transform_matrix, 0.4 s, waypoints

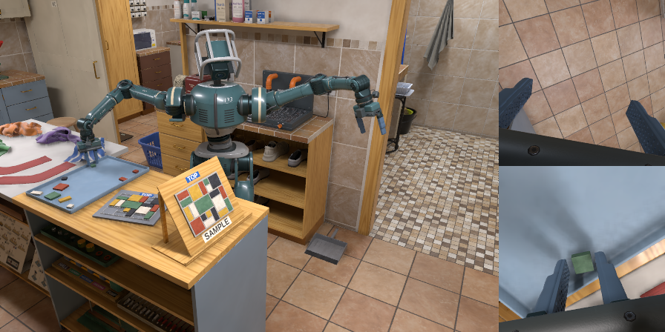R 142 -665 893, 0 0 -100, 61 -79 0, 31. L 417 693 1183, 13 34 -93, 85 45 28, 110. Base. Camera 1945 214 1756, -90 -2 -44, -3 100 0
right matrix: 0.794 0.607 0.001 0.142 0.607 -0.794 0.003 -0.665 0.003 -0.002 -1.000 0.893; gripper: 0.031
left matrix: -0.517 0.846 0.129 0.417 0.824 0.451 0.342 0.693 0.231 0.283 -0.931 1.183; gripper: 0.110
base: 0.000 0.000 0.000

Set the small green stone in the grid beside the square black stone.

right matrix: 0.794 0.608 0.002 0.142 0.608 -0.794 0.003 -0.665 0.003 -0.001 -1.000 0.884
